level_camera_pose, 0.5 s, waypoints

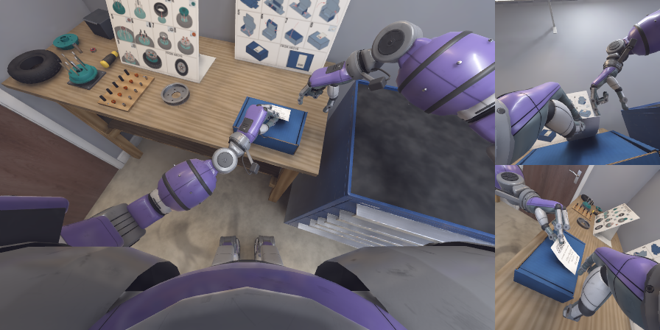R 212 406 395, 3 100 -1, -90 4 43, 45, tips 15 6 124, 15 87 126, 6 44 74, -10 41 66. L 88 414 356, 68 47 56, -9 81 -57, 0, tips 16 -39 124, 17 -51 126, 6 -44 67, -10 -42 60. Base. Head 0 66. Camera 537, 0 91 41, 100 0 0
R553601349503600499410504543045t500500500i500500500m500500500r500500500 L522604339568547556491581443000t500500500i500500500m500500500r500500500 B500500500 E500500

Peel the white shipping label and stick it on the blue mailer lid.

R553602349503600499410504543045 L521612336t502496499i500505498r500500499
